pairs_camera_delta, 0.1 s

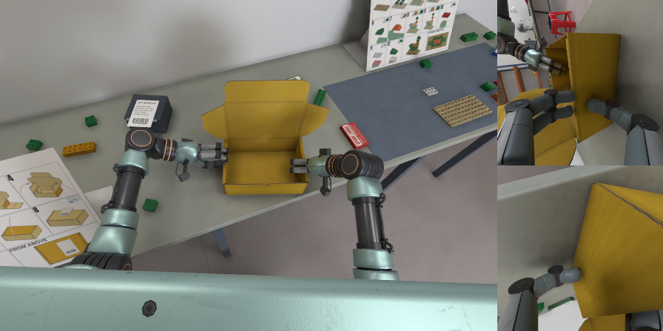R 162 -4 772, -40 -3 92, -92 7 -40, 7, tips 0 -7 122, 12 19 127, -12 15 131. L -68 -15 724, 89 16 42, -45 35 82, 17, tips 0 19 130, 12 -14 132, -12 -16 131. Base. Head 2 60. Camera 683, 0 -50 -86

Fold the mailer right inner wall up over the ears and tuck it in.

R: position x=-3 y=+9 z=+16 rotation rx=+0.9 ry=-0.3 rz=-0.3 grip=-7 thumb thumb_x=+0 thumb_y=+8 thumb_z=+0 index index_x=+0 index_y=-5 index_z=-1 middle middle_x=+0 middle_y=-13 middle_z=-8 | L: position x=+0 y=-1 z=+3 rotation rx=-0.1 ry=+0.2 rz=+0.1 grip=-15 thumb thumb_x=+0 thumb_y=-7 thumb_z=-2 index index_x=+0 index_y=+19 index_z=-18 middle middle_x=+0 middle_y=+0 middle_z=+0 | base forward=+0 left=+0 turn_left=+0.0
